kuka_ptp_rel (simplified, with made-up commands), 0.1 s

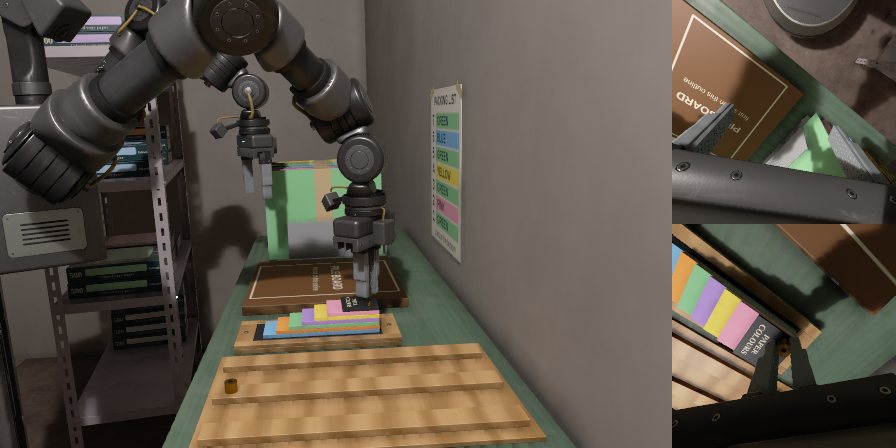R joints -44 140 18 104 -46 24 -155, 497 -446 72, 0 0 -100, 90 44 0, 15. L joints 142 -13 -129 96 -31 45 -155, 455 -48 192, 0 0 -100, 0 100 0, 110. Torso joints 611. Base. Camera 87 -1175 349, 43 88 -20, 89 -45 -4

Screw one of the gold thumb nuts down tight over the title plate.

R: GRIP(0.0)
